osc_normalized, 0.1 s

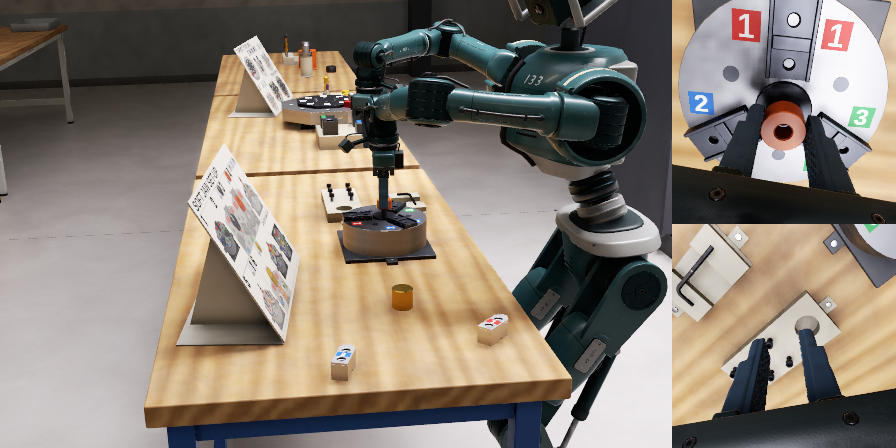R 400 -314 196, 0 -1 -100, 50 87 -1, 25. L 401 -102 109, 0 -1 -100, -13 -99 1, 33. Base. Camera 677 1755 692, -9 -94 -32, -99 10 -2

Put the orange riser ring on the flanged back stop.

[0.000, 0.000, 0.000, 0.000, 0.000, 0.000, 0.54, 0.002, 0.000, -0.015, 0.000, 0.000, 0.000, 1.00, 0.000, 0.000, 0.000]
